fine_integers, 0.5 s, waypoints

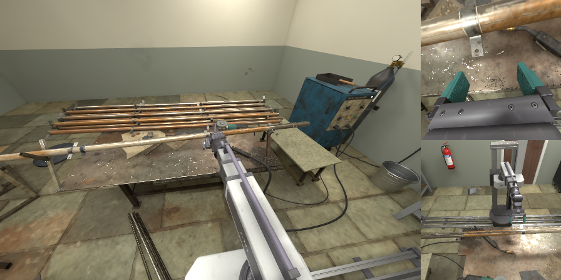R 676 54 183, 63 3 -78, 4 -100 0, 94. Camera 40 158 747, 77 -11 -63, -14 -99 0
67591,5383,18310,-29453,-569,-10466,9400

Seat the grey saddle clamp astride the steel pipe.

71819,7081,18262,-29448,-572,-10480,5563
